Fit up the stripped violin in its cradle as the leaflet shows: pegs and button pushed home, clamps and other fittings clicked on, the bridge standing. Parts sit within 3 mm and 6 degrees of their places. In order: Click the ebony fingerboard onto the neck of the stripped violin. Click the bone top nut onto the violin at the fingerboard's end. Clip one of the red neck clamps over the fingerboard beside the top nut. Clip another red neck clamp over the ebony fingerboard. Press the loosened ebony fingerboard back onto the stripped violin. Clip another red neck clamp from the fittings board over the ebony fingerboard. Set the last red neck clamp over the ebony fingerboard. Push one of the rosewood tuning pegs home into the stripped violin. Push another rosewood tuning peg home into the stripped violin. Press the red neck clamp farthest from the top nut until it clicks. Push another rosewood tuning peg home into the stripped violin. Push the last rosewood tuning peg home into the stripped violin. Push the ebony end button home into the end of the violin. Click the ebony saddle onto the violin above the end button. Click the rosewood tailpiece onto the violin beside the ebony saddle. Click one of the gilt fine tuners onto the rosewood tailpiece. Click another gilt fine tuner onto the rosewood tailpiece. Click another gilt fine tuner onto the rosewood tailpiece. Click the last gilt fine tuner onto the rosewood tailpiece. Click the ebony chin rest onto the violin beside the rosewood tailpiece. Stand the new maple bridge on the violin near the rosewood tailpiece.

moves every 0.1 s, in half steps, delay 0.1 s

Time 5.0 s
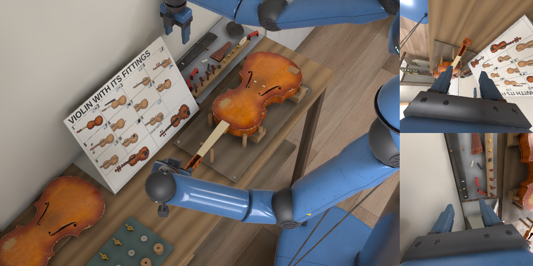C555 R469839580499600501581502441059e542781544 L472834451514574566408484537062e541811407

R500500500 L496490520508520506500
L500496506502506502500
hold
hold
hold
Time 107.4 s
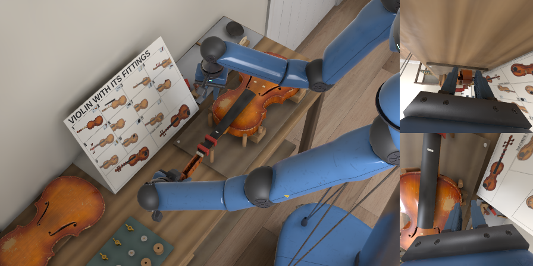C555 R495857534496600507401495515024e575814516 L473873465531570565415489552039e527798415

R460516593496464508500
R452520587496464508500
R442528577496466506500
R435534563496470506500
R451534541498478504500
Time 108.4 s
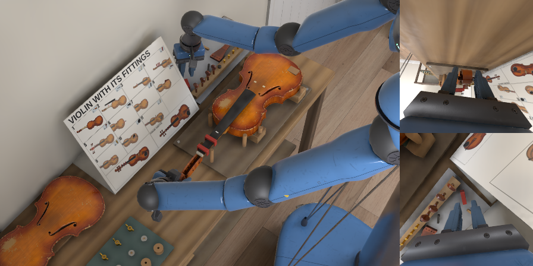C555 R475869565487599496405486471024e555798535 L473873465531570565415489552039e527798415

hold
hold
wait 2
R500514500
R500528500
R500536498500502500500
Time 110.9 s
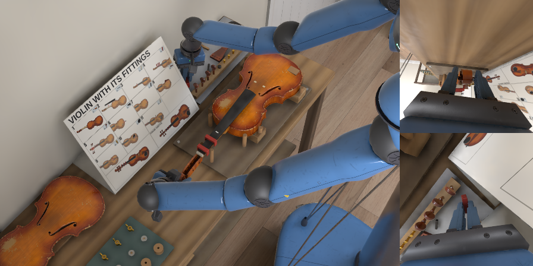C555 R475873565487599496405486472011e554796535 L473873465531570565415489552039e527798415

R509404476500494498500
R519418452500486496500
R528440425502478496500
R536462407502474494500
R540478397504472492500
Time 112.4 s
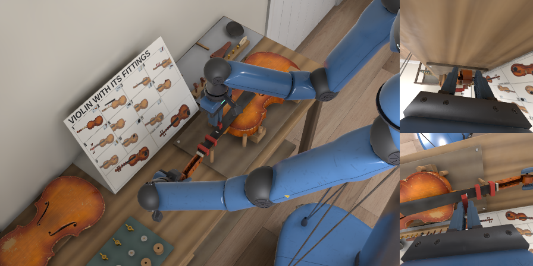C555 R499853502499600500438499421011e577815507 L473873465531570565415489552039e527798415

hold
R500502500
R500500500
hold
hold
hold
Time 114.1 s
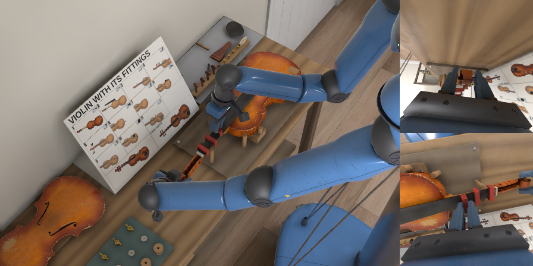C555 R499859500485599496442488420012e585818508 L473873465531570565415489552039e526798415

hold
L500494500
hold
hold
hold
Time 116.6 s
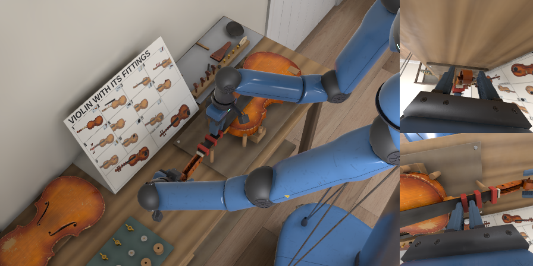C555 R499861501486599496442488420017e586818508 L473873465531570565415490552060e527798415

hold
hold
R502482500 L494486486
R502464506498502500515 L487470474
R503464530488516496500 L487450462502498504500
R503472554476530493500 L491432456502498508500
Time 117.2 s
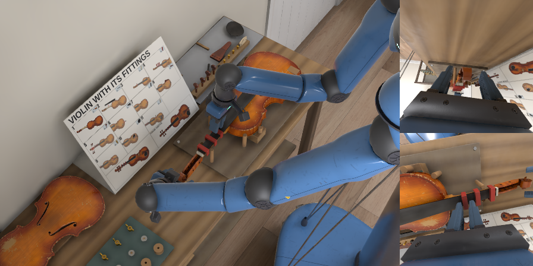C555 R500857501486599495441488420017e586818508 L472869462531570565415490552063e527799413

R503480566470534493500 L499424462504494512500
R501484568468536493500 L507420472506492516500
R502486572466538493500 L513414474506492520500
R502486578466540491500 L515404472508490524500
R502484580464542491500 L517400470509490524500
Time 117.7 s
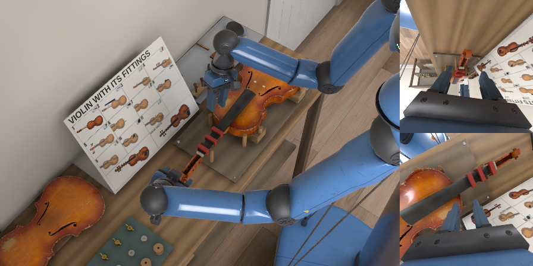C555 R500852518487595472418474449032e582817517 L472849452517571569415476546063e542809407

R500482580464544491500 L515400468509490524500
R500482580464544491500 L513402468508490524500
R500482582464544491500 L513402468509490524500
R498482584464544491500 L511414474508492520500
R498480584464542491500 L510438482506494514500
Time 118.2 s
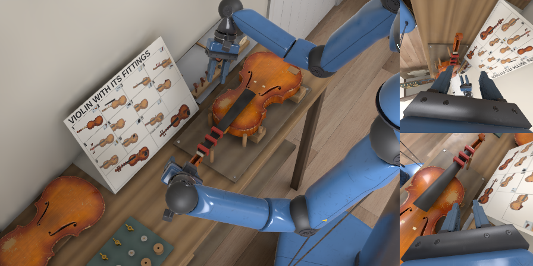C555 R500847541478582447404472496032e579814530 L476822443494567574419454535063e553815403

R498480584464542491500 L506464490504496508500
R496482584464544491500
R496482584464544491500
R496480586464542493500
R497490568472534495500 L500498500
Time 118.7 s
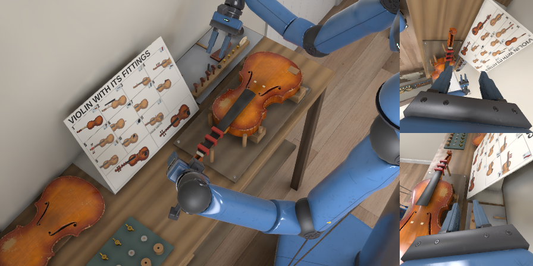C555 R499842564460563434411488543032e578808545 L477813441487564576421447531063e554816402

R499504542482522496500
R500508518492510496500
R500504506
hold
hold
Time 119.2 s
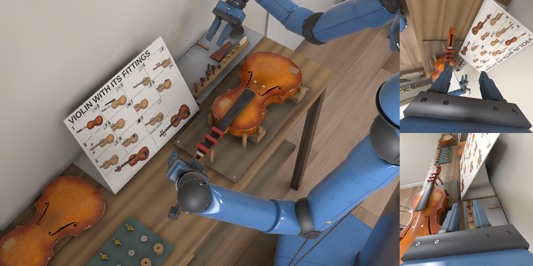C555 R499842575450554433420500560032e578804552 L477813441487564576421447531063e554815402

hold
R500504500 L500504500
R500518500e502518498 L500518500e500516500
R500534500e502536498 L502534500e500534500
R500546498e502546498 L500546500e502544500
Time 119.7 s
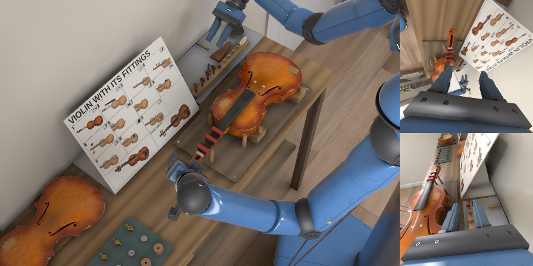C555 R499844575450555433420499560032e577805552 L477815441487564576421447531063e554817402

R500552500e500542500 L500552500e504544500
R500550500e500542500 L500550500e504542500
R500540500e502542500 L500540500e500540500
R500536500e502542498 L500536500e498540500
R500536500e502542498 L502536500e498540500
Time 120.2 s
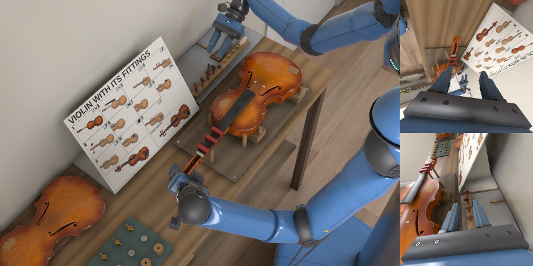C555 R498857575450555433420499559032e577817552 L477828441487564576421447531063e555829402

R500528500e502542498 L502528500e494538500
R500512500e502526498 L500512500e494522500
hold
hold
hold
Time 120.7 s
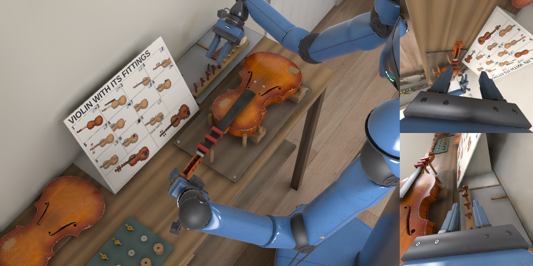C555 R498862575450555433420499560032e578825552 L477833441487564576421447531063e554836402

hold
hold
hold
hold
R502514500
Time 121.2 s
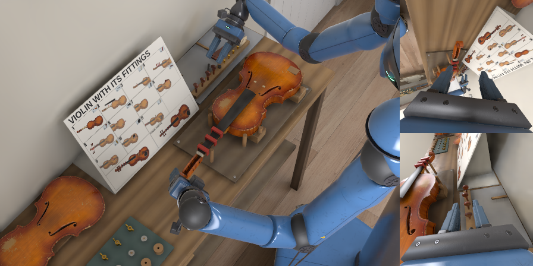C555 R498862575450555433420499560032e578825552 L477834441487564576421447531063e554836402

R502528500
R500536500
R500540502502500498500
R500534500
R500522500
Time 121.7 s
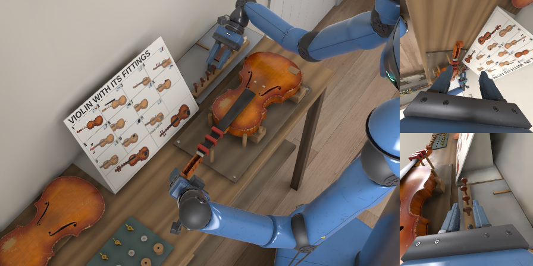C555 R499871575451555433419500559032e577824553 L477834441487564576421447531063e554836402

R500510500
hold
hold
R500500500500500500468
hold
hold
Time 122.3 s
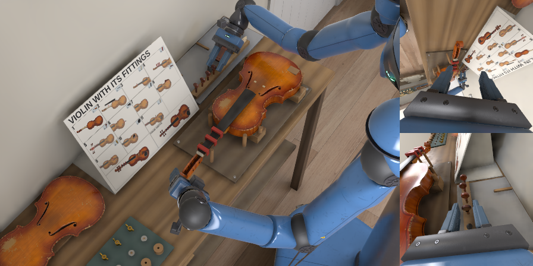C555 R499873575451556433419500559032e576823553 L477834441487564576421447531063e554836402

hold
hold
hold
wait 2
R500482500
R500462500
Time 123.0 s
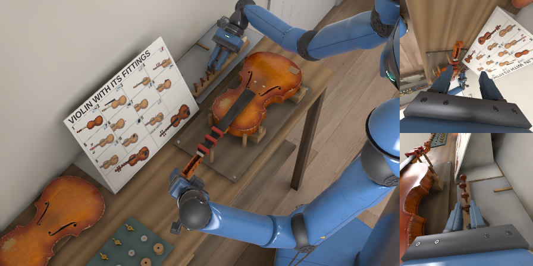C555 R499873575451555433419500559020e576823553 L477834441487564576421447531063e554836402

R502438500
R502422494502498502500
R499426462514488504500
R496440428528478505500
R494460404540472509500 L500500498
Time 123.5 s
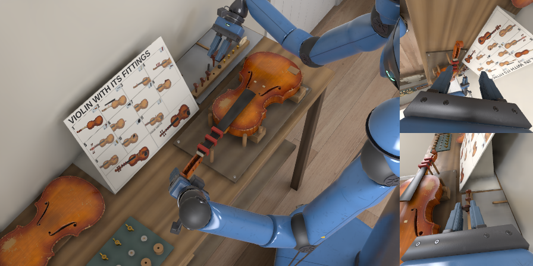C555 R498855570453560435416494555020e578826549 L477834441487564576421447531063e554836402

R494476392546468513500
R494484390548468513500
R494486392550468513500
R496490390548468513500
R496494388548468509500
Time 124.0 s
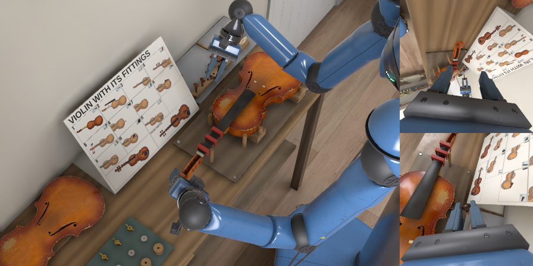C555 R497850541462581456408466519020e581835530 L477834440487564576421447531063e554836402

R494498388548468507500
R494498388546468505500
R494500388546468503500
R494502388548468501500
R496508388548468499500
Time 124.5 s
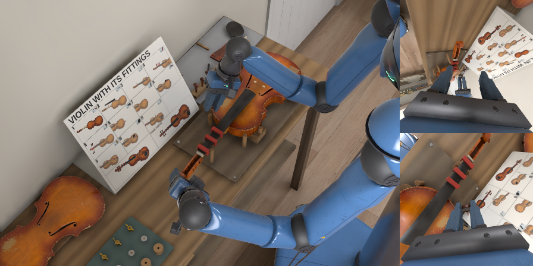C555 R495849510466593486411463473020e582838514 L477834441487564576421447531063e554836402

R496512390546468501500
R494520392546468503500
R494530392546468505500
R494542396544468505500
R496550404540470505500
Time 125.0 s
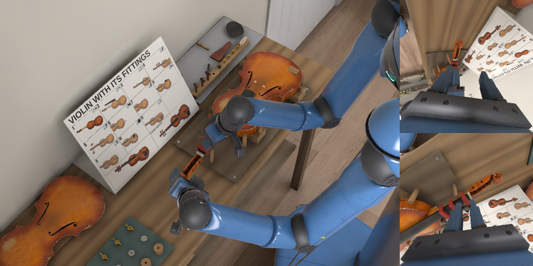C555 R494855480464591518426483435020e581837499 L477834441487564576421447531063e554836402

R496558416534474507500
R497562432528478505500
R497554462516488504500
R498540486506496502500
R500522498
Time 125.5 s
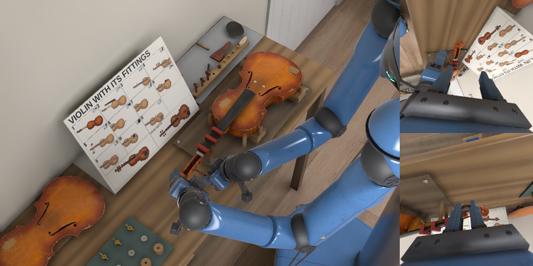C555 R493870462455583534440499420020e583835489 L477834440487564576421447531063e554836402

hold
R500500502
hold
hold
hold
hold
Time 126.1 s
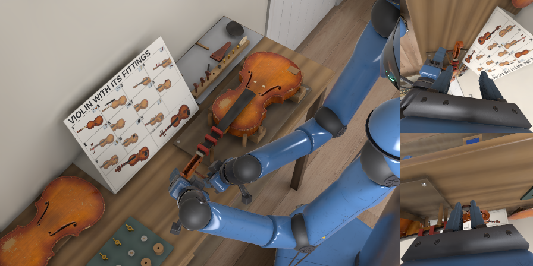C555 R492872462455583534440500420020e583836489 L477834440487564576421447531063e554836402

hold
R496500504498500498500
R490500508496500496500
R488500510
R490500510
R494500506
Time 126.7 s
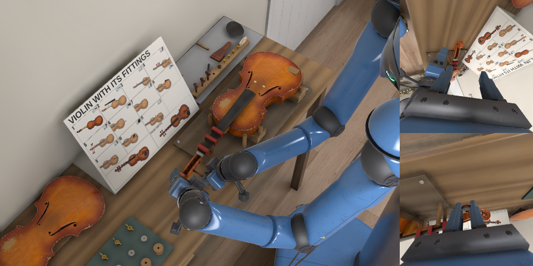C555 R491872464457584532440499420020e582835489 L477834441487564576421447531063e554836402

hold
hold
hold
R492500506
R484500512
R482500514
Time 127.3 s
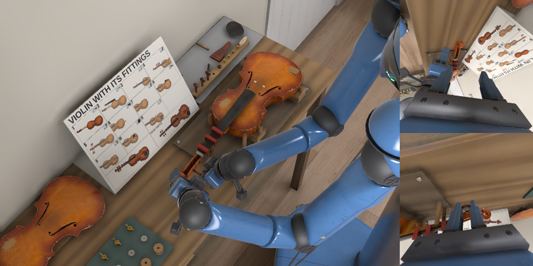C555 R489872465457584532440499420020e581835490 L477834440487564576421447531063e554836402

R484500512
R490500508
hold
hold
hold
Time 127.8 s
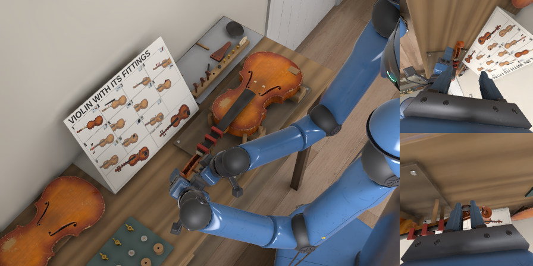C555 R487873467457584532440499420020e579834490 L477834440487564576421447531063e554836402

R498500502
R498500500502502500510
R500500500502502500506
R500498502500500502500
hold
hold
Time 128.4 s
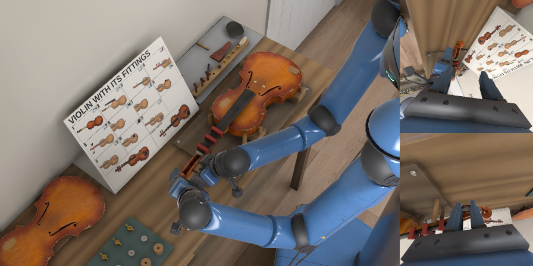C555 R487873467457584532439500421020e579834490 L477834440487564576421447531063e554836402

R500500500
hold
hold
R510482492
R518462492498500500505
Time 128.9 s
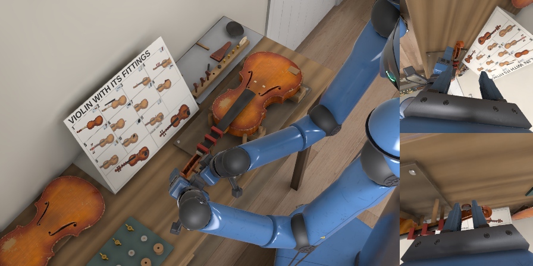C555 R487872467457584533439499421026e579834490 L477834441487564576421447531063e554836402

R516440512490506498500
R511426542478512498500
R508428572466520499500
R506440594456524499500
R504454606450526499500
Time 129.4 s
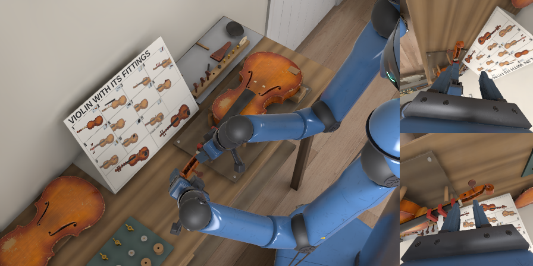C555 R490855477460590519431484429031e580836494 L477834440487564576421447531063e554836402

R506466610448528499500
R506476612448530499500
R506486614448530499500
R504492614446530499500
R504496614446530499500
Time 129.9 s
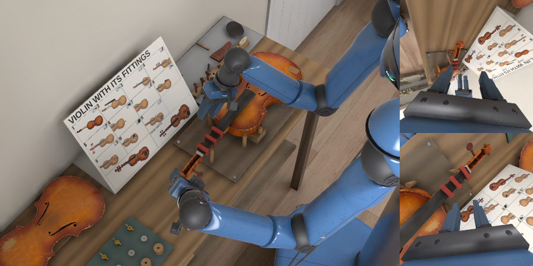C555 R492848508461591483416458466031e581837510 L477834441487564576421447531063e554836402

R504500616446530499500
R504504616446530499500
R506508614446530499500
R506514614446530499500
R504522614446528499500
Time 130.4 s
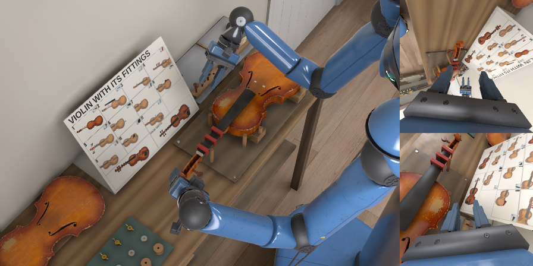C555 R493849540452573452413454515031e583836526 L477834441487564576421447531063e554836402

R504532612448528499500
R504546604452528499500
R506554594456526499500
R505550564470518501500
R503540532486510500500
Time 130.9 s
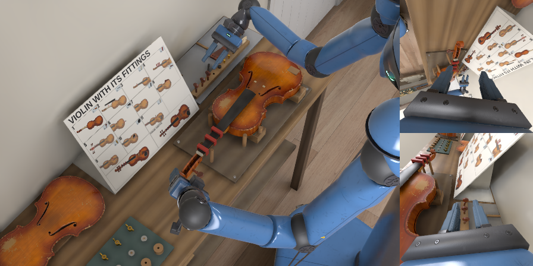C555 R494860568439547437421471554031e582831543 L477834441487564576421447531063e554836402

R500522510
R500506500500500500500
hold
hold
hold
hold
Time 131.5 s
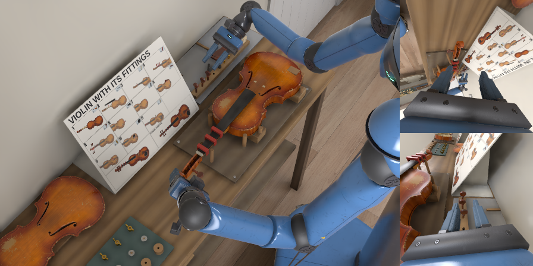C555 R494864570437544436423473557031e581829546 L477834440487564576421447531063e554836402

hold
hold
R500514500500502498500
R500528500
R500536500
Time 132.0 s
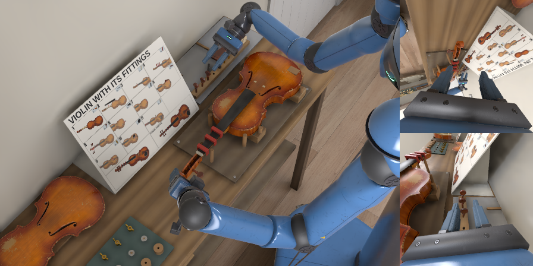C555 R494866570437545437423473558031e581829546 L477834440487564576421447531063e554836402

R500540500502502500500
R500534500
R500522500
R500510500
R500502500
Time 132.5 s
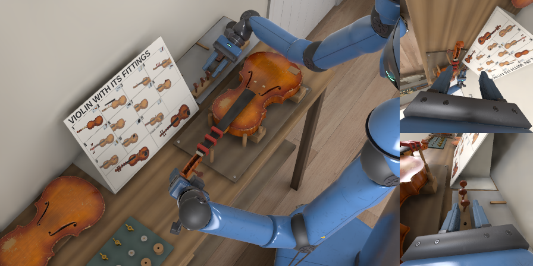C555 R494875570436545438424473559031e581829547 L477834441487564576421447531063e554836402

hold
R500498500500500500469
hold
hold
hold
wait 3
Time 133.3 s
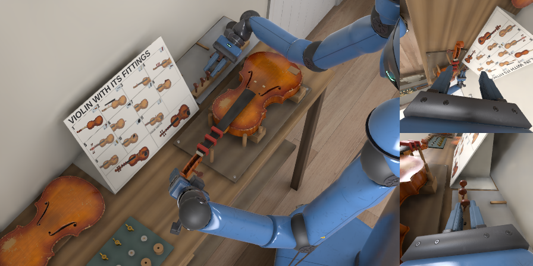C555 R494875570436545438424473559020e581829547 L477834441487564576421447531063e554836402

hold
R500484500
R500462500
R500438500
R502424494502498500500
R501424466516488502500
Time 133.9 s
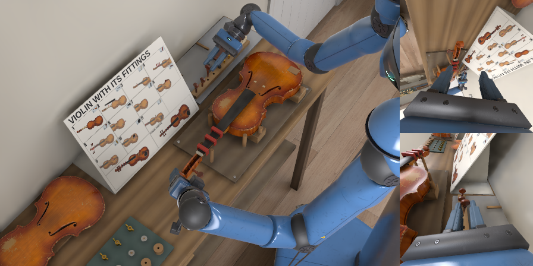C555 R494865570436546438424473559020e582830546 L477834441487564576421447531063e554836402

R501436434530478503500
R500456412540470505500
R500474402544466507500
R502486398546464507500
R502492398548464507500
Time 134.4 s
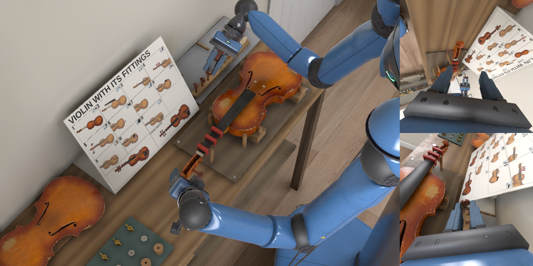C555 R494852550449564443415455526020e583834535 L477834440487564576421447531063e554836402

R502494398548464507500
R502496398548464505500
R502498398548466505500
R502498398546466507500
R502500398546464507500
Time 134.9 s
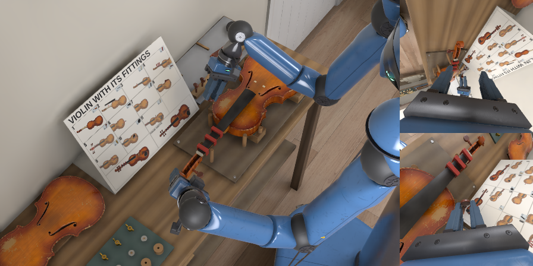C555 R495851521461584463417450474020e585838520 L477834441487564576421447531063e554836402

R502502400548464505500
R502504400548466505500
R502506398548466507500
R502508398548466507500
R502512398548464507500
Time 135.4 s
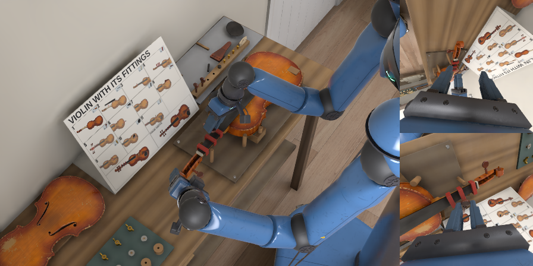C555 R495852493463593492437469429020e585839508 L477834441487564576421447531063e554836402

R500518398548464507500
R500526404546468505500
R501546430532476503500
R501564460518486504500
R500560486506494502500
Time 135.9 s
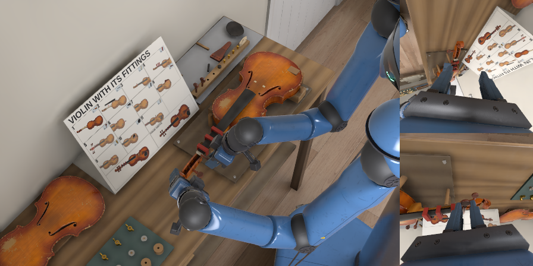C555 R495861470457589517461499408020e585838496 L477834440487564576421447531063e554836402

R500542498
R500522502
R500506502500500500500
hold
hold
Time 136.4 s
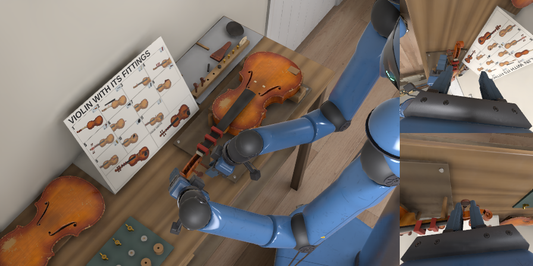C555 R495869469457588518462500407020e588838496 L477834441487564576421447531063e554836402

hold
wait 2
R494498504
R488498508500498500500
R488500508
R490500508
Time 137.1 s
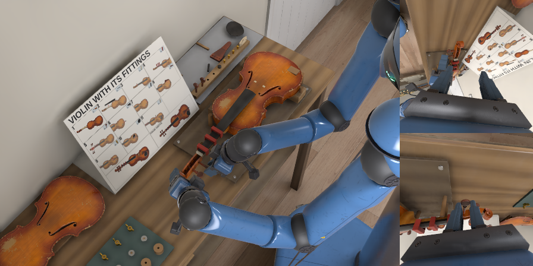C555 R494869470456588518463500407020e587838497 L477834441487564576421447531063e554836402

hold
R498498502
hold
R500500500
hold
R492500506
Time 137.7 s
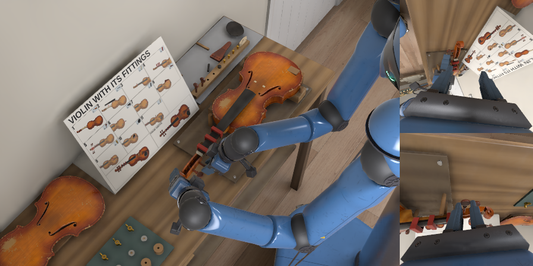C555 R492869471456588517463500407020e586838497 L477834441487564576421447531063e554836402

R484500512
R482498514
R484498514
R490500508
hold
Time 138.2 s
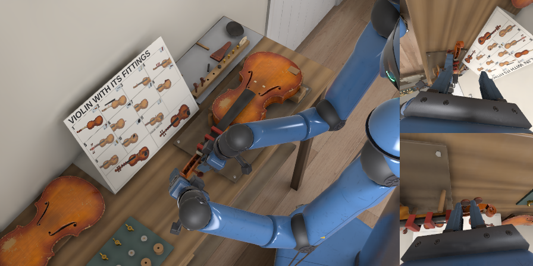C555 R489869473457589517463500407020e584837497 L477834440487564576421447531063e554836402

hold
hold
R496498502
R498498500500500502510
R498500500500500502506
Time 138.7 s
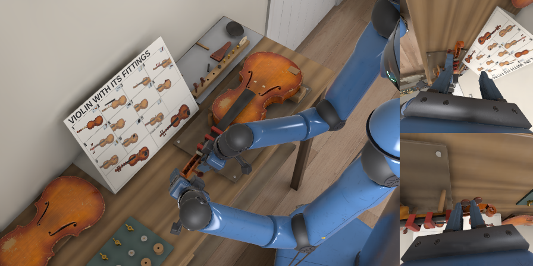C555 R489869473457589517463500407020e584837497 L477834440487564576421447531063e554836402

hold
hold
hold
R500498500
hold
hold
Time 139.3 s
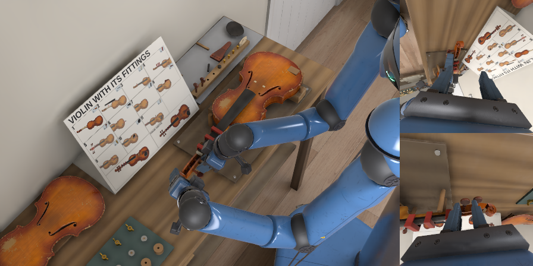C555 R489869473456588517463500407026e584837497 L477834441487564576421447531063e554836402

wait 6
R508484498 L496514508498504494500
R516466496 L492530518496506488500
R518452510500500498500 L489548528494508480500
R517448532500500498474 L487564536491512474500
R517460564498500496500 L483570540489514470500
